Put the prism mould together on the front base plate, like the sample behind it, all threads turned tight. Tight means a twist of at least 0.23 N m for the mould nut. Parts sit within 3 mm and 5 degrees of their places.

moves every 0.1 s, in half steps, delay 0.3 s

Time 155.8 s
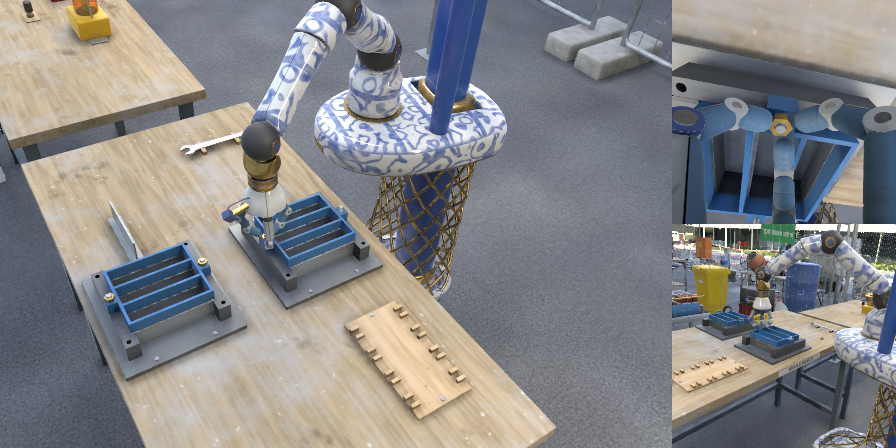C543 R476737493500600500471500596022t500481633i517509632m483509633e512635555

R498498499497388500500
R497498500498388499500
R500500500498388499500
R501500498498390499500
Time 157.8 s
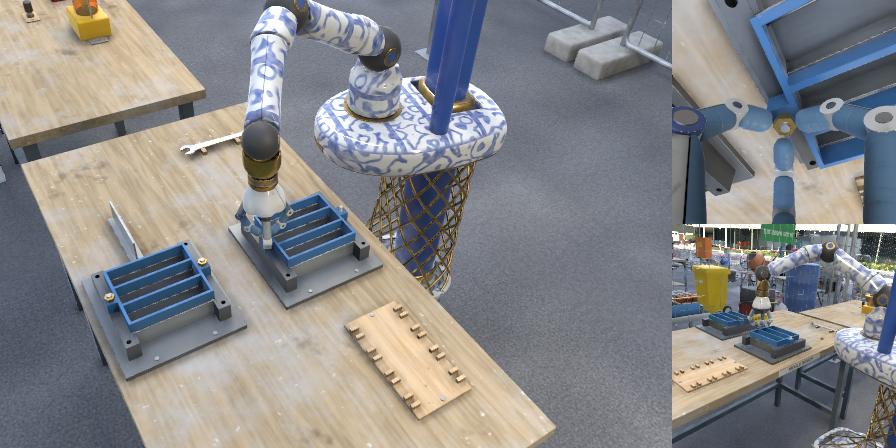C543 R476737493500600500597500474022t500481633i517509632m483509633e485645568

R499500502497426500500
R499500502500458500500
hold
hold
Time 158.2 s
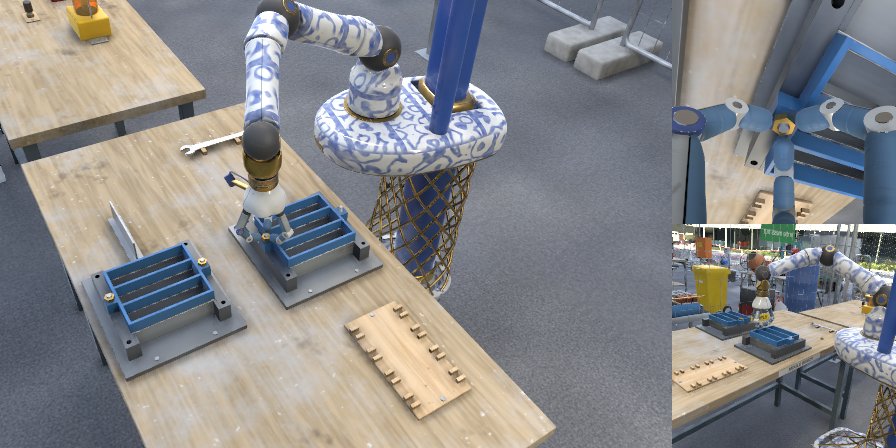C543 R476737493500600500586500551022t500481633i517509632m483509633e480649570

hold
Rt500505500i496498501m504498500
hold
Rt500505500i496498500m504498500
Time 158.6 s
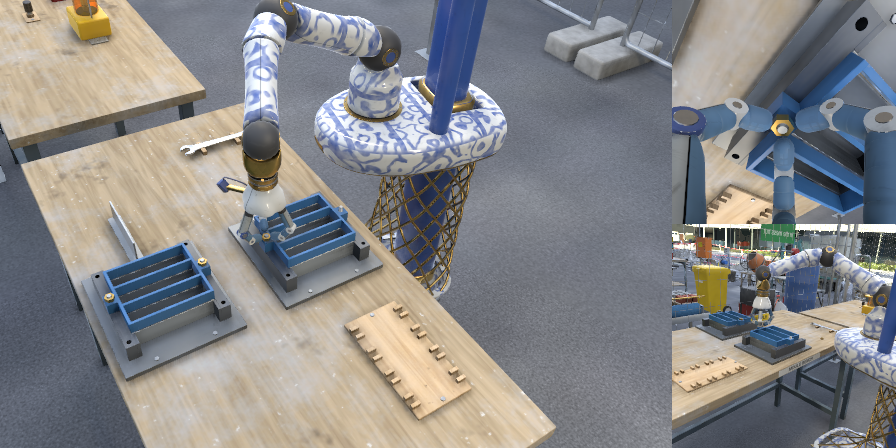C543 R476737493500600500575500566022t500481633i517509632m483509633e479650570

Rt500504500i495497500m504497500
Rt500504500i495497500m501500500
Rt500499500i495497500
Rt500499499i495497499m500500499
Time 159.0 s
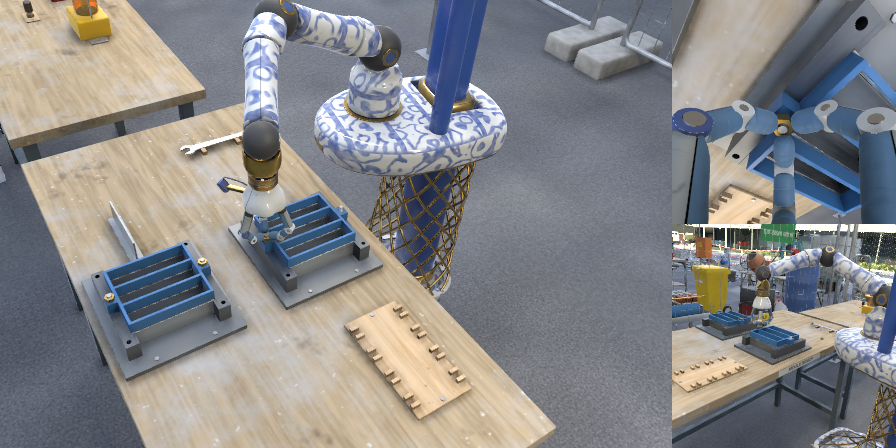C543 R476737493500600500575500566014t500486633i513508633m487508633e479650570

Rt500507495i491495493m510494493
Rt500514490i483491484m518489485
Rt500517488i480489480m522487481
R503500500500516500500t500518486i478488477m524486478
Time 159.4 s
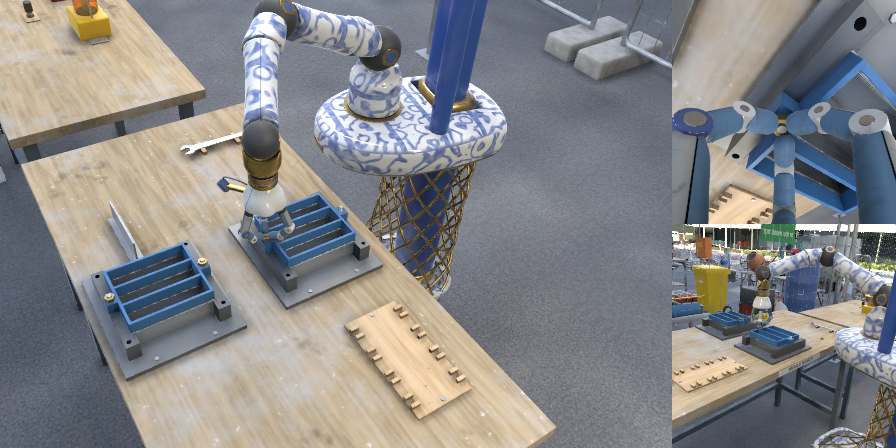C543 R476737493500600500575500566011t500486633i509505634m486508633e479650570

R503500500500546500500t500519485i477487476m525485477
R501502498500576500500
R501502498503596500500e514490490
R501502496503608500500
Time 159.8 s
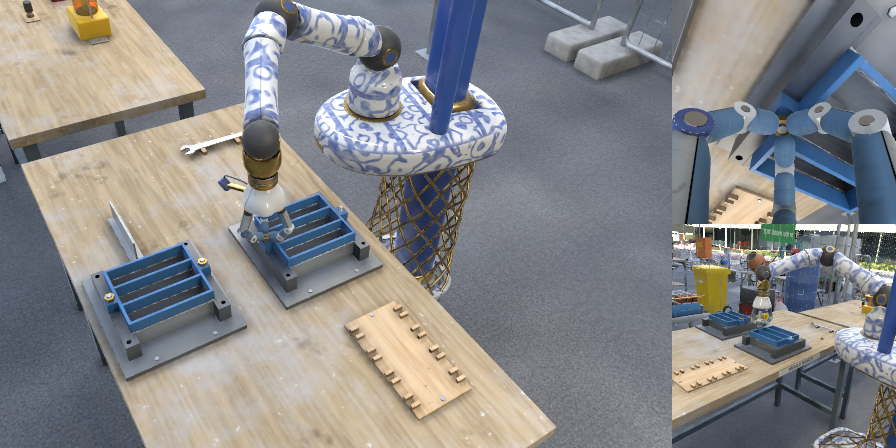C543 R476737493500600500581500558011t500487633i510505633m487508633e480650570

R501502496502614501500
R499502494502614501500
R498502496503614500500
R496502495500614500500e518488488
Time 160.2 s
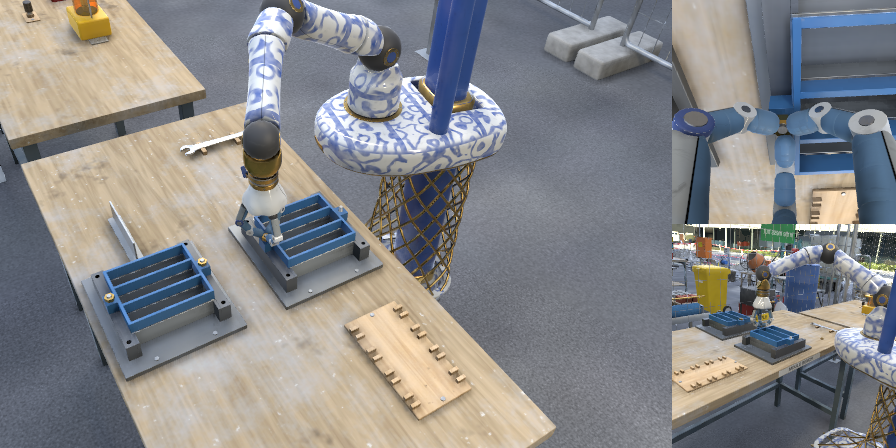C543 R476737493500600500599500488011t500487633i510506634m487509633e483646569

R495502497502614501500
R495504497503614500500
R492504497503614500500
R493504500502614501500
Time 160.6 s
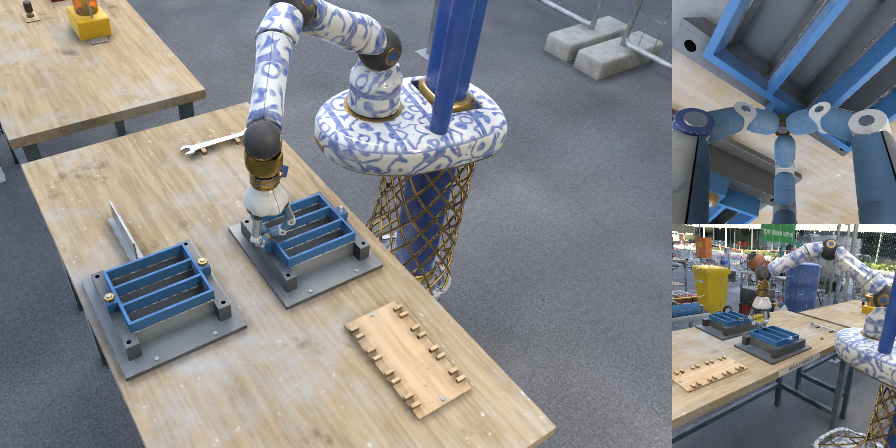C543 R477737493500600500556500417011t500487633i510506634m487509633e488642567

R492504501502614501500
R492504501502612501500
R492504504502614501500
R492504504503616500500e519494491
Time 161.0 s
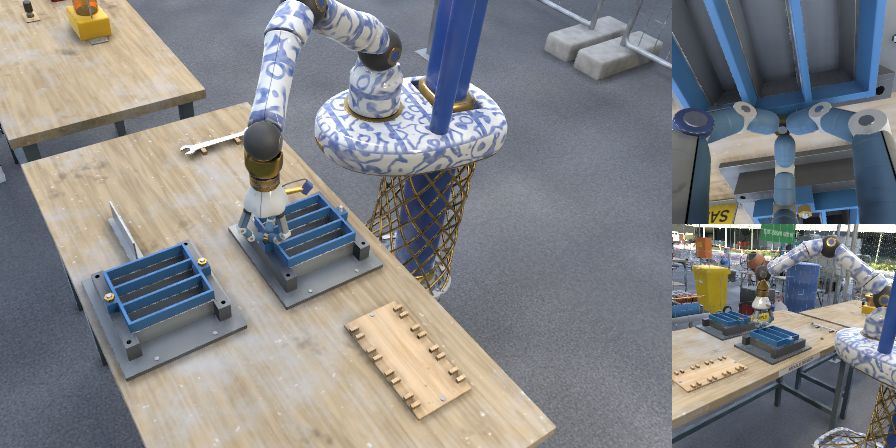C543 R477737492500600500474500404011t500487633i510506634m487509633e494639564

R493504507503614500500e517496490
R494504508503614500500e523494489
R494504508503614500500e525494489
R496504509504614501500e524496487
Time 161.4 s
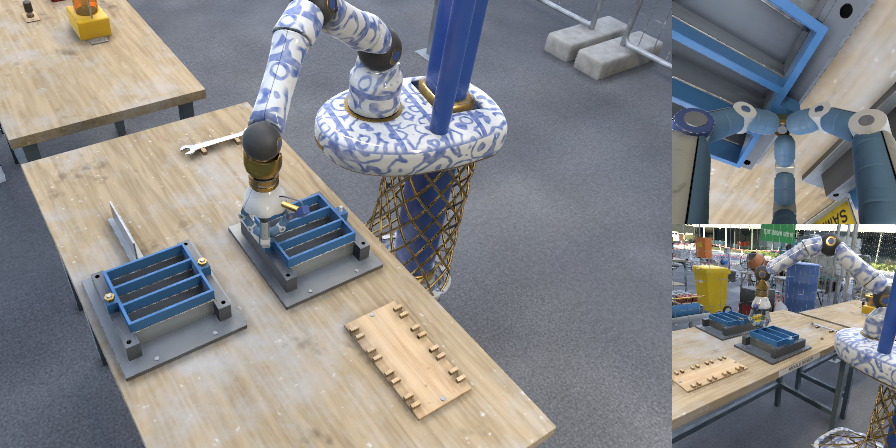C543 R476737492500600500410500457011t500487633i510505634m487508633e499637561

R497506510504616501500
R499506509502606501500
R499506509502588501500
R500506510503574500500
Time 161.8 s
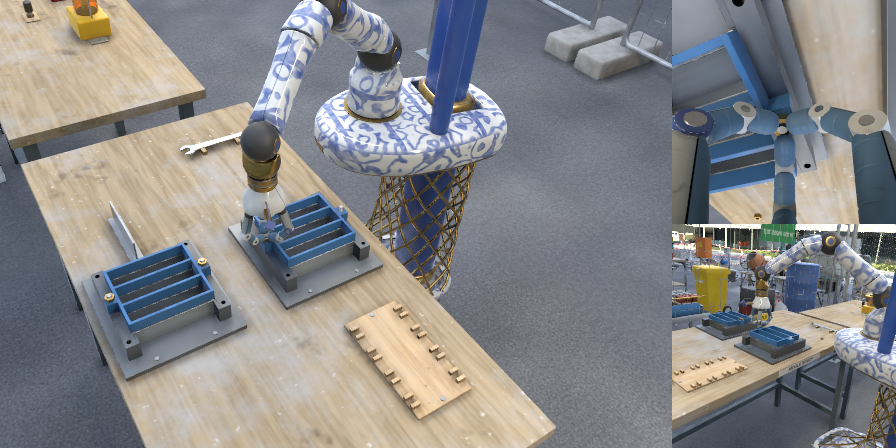C543 R476737492500600500409500541011t500486633i510505634m487508633e504636558

R501506508503566500500
R501506508503558500500
R501506508503550500500
R501506506503536500500
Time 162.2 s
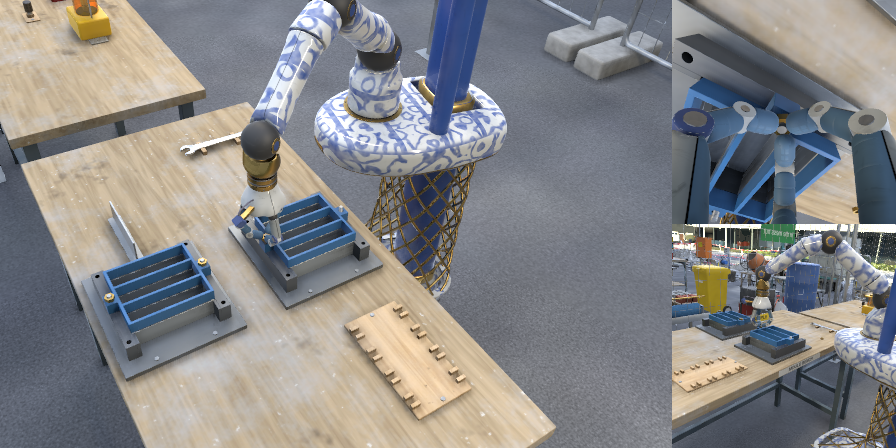C543 R476737492500600499450501587011t500486633i510505634m487508633e509635556

Rt500520484i474490476m522484477
hold
hold
hold
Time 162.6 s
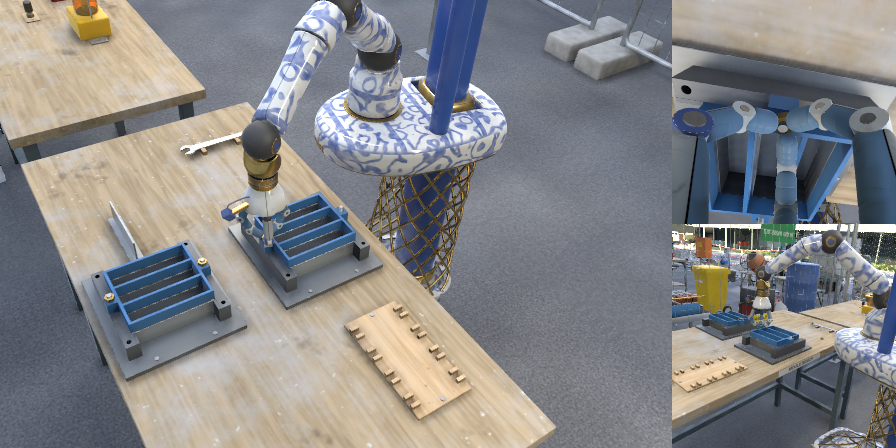C543 R476737493500600499479501598012t500486634i512504634m489509634e512635555

hold
R501506506503514500500
R501506506503524500500
R501506506501518498500
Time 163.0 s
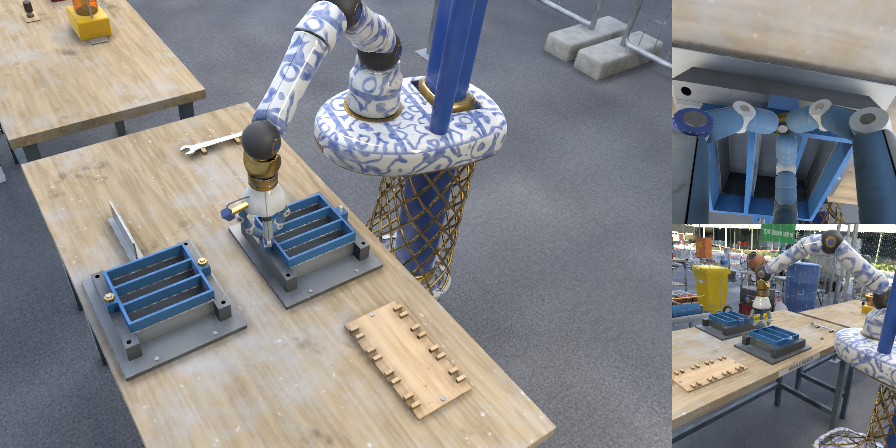C543 R476737493500600499479501598011t500486634i512504634m488509634e512635555

Ri473491476m521482477
hold
hold
Rt500511493i485494490m512490490
